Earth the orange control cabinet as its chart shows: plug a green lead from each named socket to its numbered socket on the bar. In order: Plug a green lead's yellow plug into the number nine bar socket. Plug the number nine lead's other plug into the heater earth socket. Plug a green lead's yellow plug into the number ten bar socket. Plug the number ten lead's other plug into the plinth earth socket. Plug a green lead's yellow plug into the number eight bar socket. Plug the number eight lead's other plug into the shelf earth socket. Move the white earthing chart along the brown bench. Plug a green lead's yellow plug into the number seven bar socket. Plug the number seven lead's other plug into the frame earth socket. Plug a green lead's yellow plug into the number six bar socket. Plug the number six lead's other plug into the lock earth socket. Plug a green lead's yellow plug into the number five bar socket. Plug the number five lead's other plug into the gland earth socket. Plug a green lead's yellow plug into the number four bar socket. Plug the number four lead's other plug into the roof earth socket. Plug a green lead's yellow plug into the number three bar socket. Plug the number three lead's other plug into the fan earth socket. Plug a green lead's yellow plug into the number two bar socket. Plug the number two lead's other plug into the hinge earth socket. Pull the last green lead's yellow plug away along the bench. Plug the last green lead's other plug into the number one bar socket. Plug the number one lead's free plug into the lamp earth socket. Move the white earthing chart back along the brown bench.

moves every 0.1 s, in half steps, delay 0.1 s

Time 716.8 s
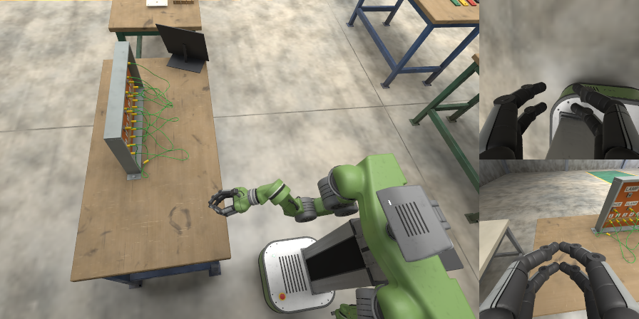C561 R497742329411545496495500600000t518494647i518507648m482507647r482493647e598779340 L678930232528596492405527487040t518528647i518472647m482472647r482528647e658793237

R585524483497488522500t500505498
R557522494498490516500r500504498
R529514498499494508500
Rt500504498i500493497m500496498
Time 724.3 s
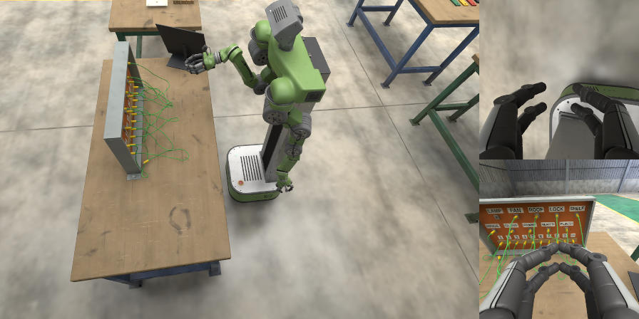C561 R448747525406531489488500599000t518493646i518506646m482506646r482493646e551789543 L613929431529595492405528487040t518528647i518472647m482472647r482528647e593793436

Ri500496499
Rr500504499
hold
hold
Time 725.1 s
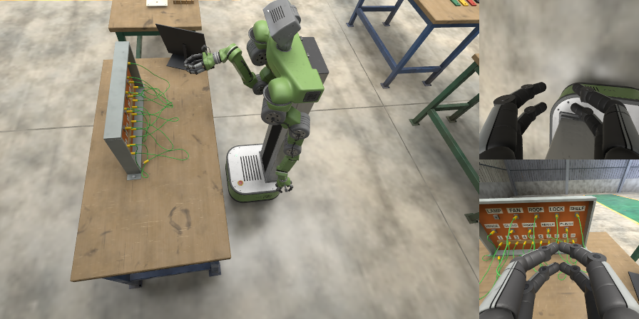C561 R449746525406531488488500599000t518493646i518506646m482507646r482494646e552789543 L614930431528596492405527487040t518528647i518472647m482472647r482528647e593793437

R481530443499478504500
R473544416499466506500
R471554397497460508500
R478558386495456511500
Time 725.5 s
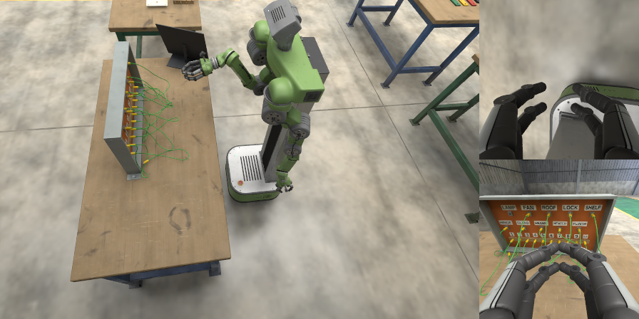C561 R445753511408528471470500595000t518493646i518506646m482506646r482494646e552793544 L614930431528596492405527487040t518528647i518472647m482472647r482528647e593793437

R489558384490456515500
R497558383488458519500
R505556384483462522500
R511554386479468525500
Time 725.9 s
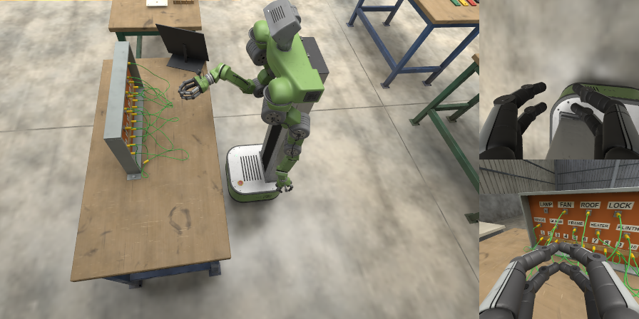C561 R443765485419515444443501582000t518493646i518506646m482506646r482494646e553800546 L614930431528596492405527487040t518528647i518472647m482472647r482528647e593793437

R514548395476478527500r500503498
R508544410476492527500
R502538426479502522500
R499528445486508512500e478510495
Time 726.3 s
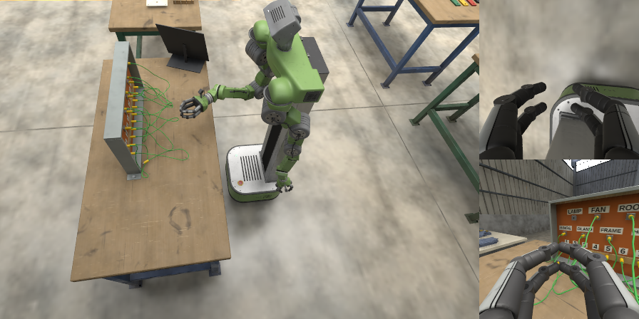C561 R445774464425491435434501575000t518493646i518506646m482506646r482493646e551804547 L614930431528596492405527487040t518528647i518472647m482472647r482528647e593793437

R497518461493510505500e477516491 Le500500500
R494514469498510504500
R490516468498514502500
R482522455503522492500
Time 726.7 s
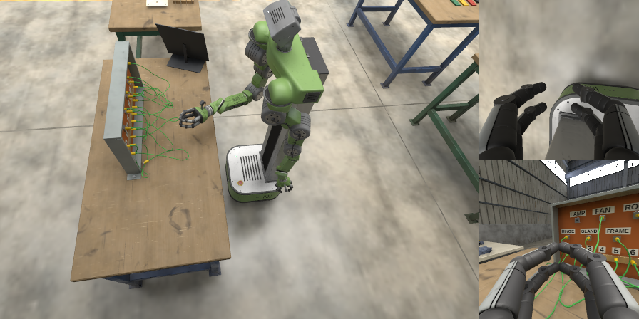C561 R444778456421484441440502580000t518493646i518506646m482506646r482493646e546809544 L614930431528596492405527487040t518528647i518472647m482472647r482528647e593793437

R473528442508532483500
R470534436514536470500
R474540436520534456500
R483544443523530446500
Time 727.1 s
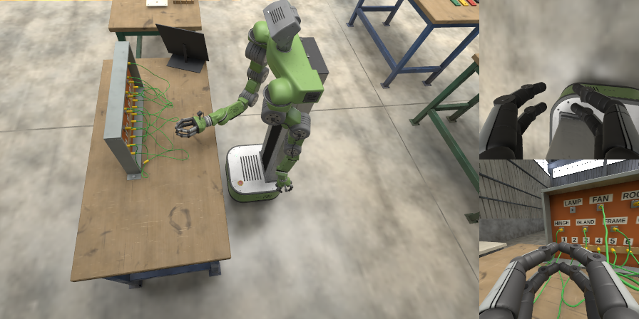C561 R438785444408501460460504592000t518493646i518506646m482506646r482493646e534808528 L614930431528596492405527487040t518528647i518472647m482472647r482528647e593793437

R492546455524524443500
R500544468522520438500
R505542476520516436500
R510534485516514438500
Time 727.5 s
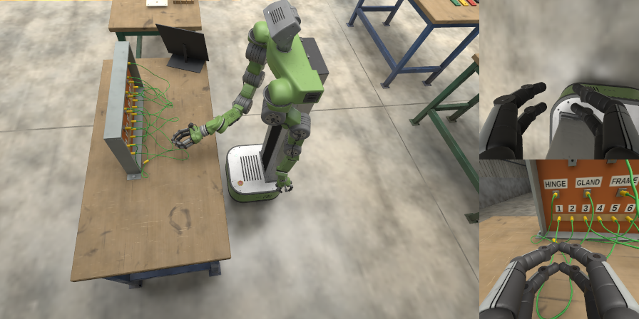C561 R437796435413544479477502597000t518493646i518506646m482506646r482493646e524799508 L614930431528596492405527487040t518528647i518472647m482472647r482528647e593793437

R513524492513512443500
R512512498510508455500
R510506501506506469500t500502499
R506504503502504482500i500497499
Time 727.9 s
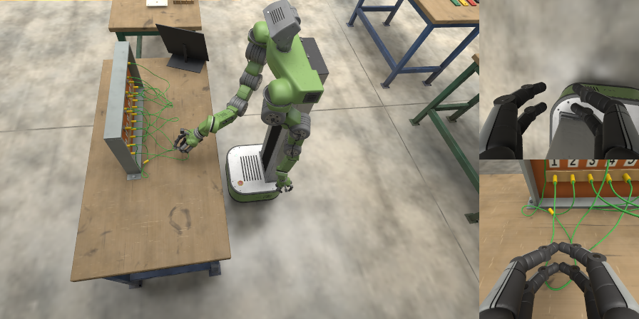C561 R440802433433573490485500599000t518493646i518506646m482506646r482493646e517789499 L614930431528596492405527487040t518528647i518472647m482472647r482528647e593793437

hold
hold
hold
hold
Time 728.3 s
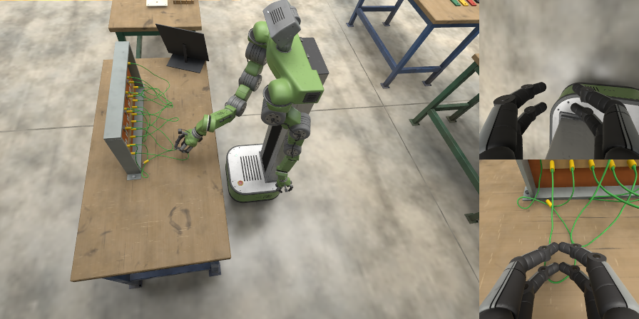C561 R441803433436577491486500599000t518493646i518506646m482506646r482493646e516789498 L614930431528596492405527487040t518528647i518472647m482472647r482528647e593793437

hold
hold
R501498504
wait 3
R500514502
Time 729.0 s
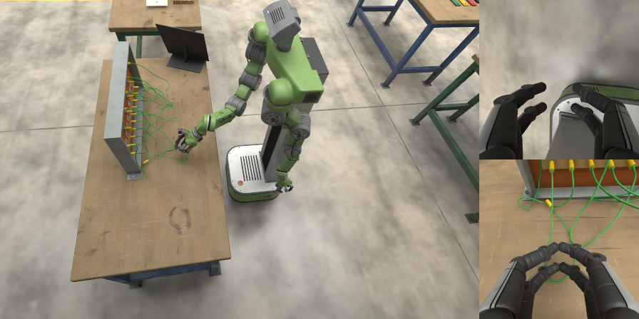C561 R441803434436577491486500599000t518493646i518506646m482506646r482493646e517789498 L614930431528596492405527487040t518528647i518472647m482472647r482528647e593793437

R500528502
R500536502
R500538502
R502538502
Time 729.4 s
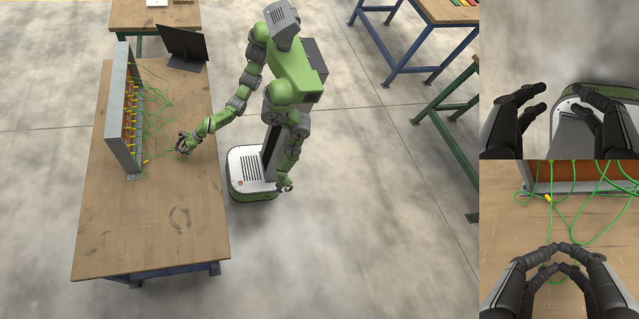C561 R441809434436577491486500599000t518493646i518506646m482506646r482493646e518791500 L614930431528596492405527487040t518528647i518472647m482472647r482528647e593793437

R502532502
R500524502
R500520502t500503499i500496498
R500514502
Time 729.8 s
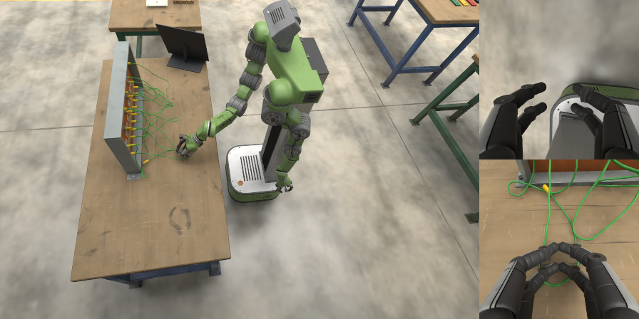C561 R441815434436577491486500599000t518493646i518506646m482506646r482493646e518793501 L614930431528596492405527487040t518528647i518472647m482472647r482528647e593793437

R500508502
R500504502
hold
hold
Rm500497499 B495501500
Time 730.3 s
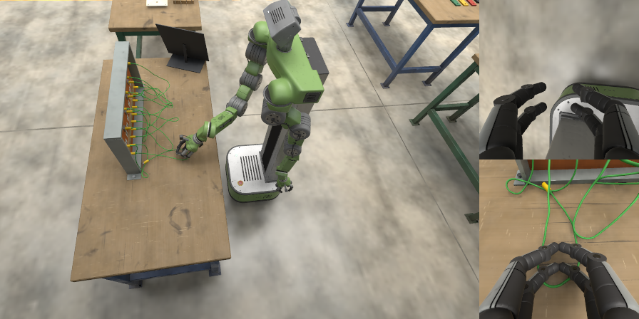C561 R441816434436576491486500599000t518493646i518506646m482506646r482493646e519793501 L614930431528596492405527487040t518528647i518472647m482472647r482528647e593793437

Rt500502499r500504499 B483502500
B469504500
B459506500
Rt500504499i500496499 B458506500
